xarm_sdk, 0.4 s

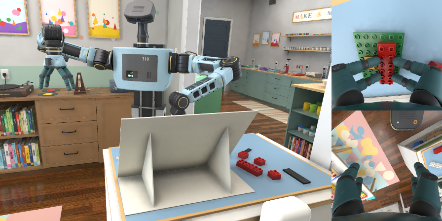R 424 -281 273, 0 0 -100, 0 100 0, 112, tips 19 -66 131, 19 66 131, -19 66 131, -19 -66 131. L 417 244 24, 1 -4 -100, -26 96 -4, 20, tips 19 18 107, 19 -19 108, -19 -19 108, -19 18 107. Base. Camera 1323 351 460, -95 -16 -27, -17 98 3
right.set_servo_cartesian([424.5, -280.7, 273.3, 180.0, 0.0, 180.0])
right.set_gripper_position(850)
right.move_thumb(18.6, -65.9, 131.2)
right.move_index(18.6, 65.7, 131.2)
right.move_middle(-18.6, 65.7, 131.2)
right.move_ring(-18.6, -65.7, 131.2)
left.set_servo_cartesian([417.3, 243.9, 24.0, -177.8, 0.0, -165.0])
left.set_gripper_position(153)
left.move_thumb(18.6, 17.6, 107.3)
left.move_index(18.6, -18.7, 108.3)
left.move_middle(-18.6, -18.6, 108.3)
left.move_ring(-18.6, 17.7, 107.2)
base.move(0.0, 0.0, 0.0)

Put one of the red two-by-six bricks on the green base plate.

right.set_servo_cartesian([426.5, -279.9, 273.1, 180.0, -0.1, 180.0])
left.set_servo_cartesian([417.9, 244.2, 25.6, -179.8, -0.1, -164.9])
left.set_gripper_position(38)
left.move_thumb(18.6, 13.0, 105.7)
left.move_index(18.6, -10.7, 104.7)
left.move_middle(-18.6, -10.0, 104.4)
left.move_ring(-18.6, 9.8, 104.1)
